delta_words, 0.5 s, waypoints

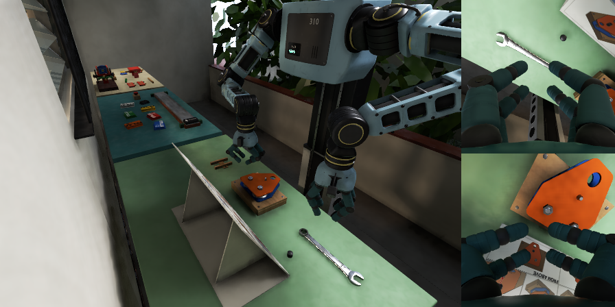R 44 484 759, 0 100 -1, 89 -1 -46, 19, tips 19 -17 109, 19 18 109, -19 17 108, -19 -17 109. L 230 424 449, 1 100 1, -89 1 46, 25, tips 19 21 131, 19 -20 131, -19 -20 131, -19 20 131. Base. Camera 620, -1 50 86, 100 2 0

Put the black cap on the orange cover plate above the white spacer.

R left 60 up 130 away 100 tipaway 1t500500500i500500500m500500501r500501499 L left 56 down 116 away 20 tipnear 1 cw 12 tipleft 1 open 1t500500500i500500500m500500500r500499500 B500500500
